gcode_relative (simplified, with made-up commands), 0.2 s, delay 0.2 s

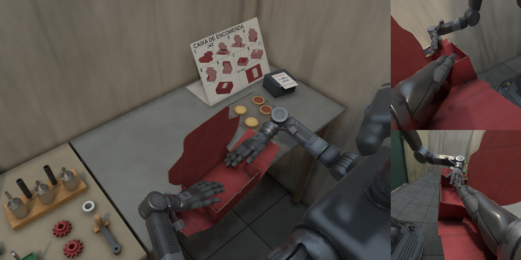R 403 -137 881, -34 42 -84, 28 90 34, 30, tips 56 104 74, 27 143 97, 4 153 102, -17 145 97, -40 123 86. L 388 109 848, -20 -35 -91, -5 94 -35, 29, tips 54 -104 75, 27 -143 96, 4 -153 102, -17 -145 97, -40 -123 85. Base. Camera -52 499 1838, 55 -44 -71, -62 -78 0

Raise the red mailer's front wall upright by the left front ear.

T1 G91 G1 X0.3 Y0.4 Z9.1 A0.0 B0.0 C0.0 S29.5
T2 G91 G1 X0.0 Y0.0 Z0.0 A0.0 B0.0 C0.0 S30.4
T2 M100 (thumb) 1.9 0.0 0.1
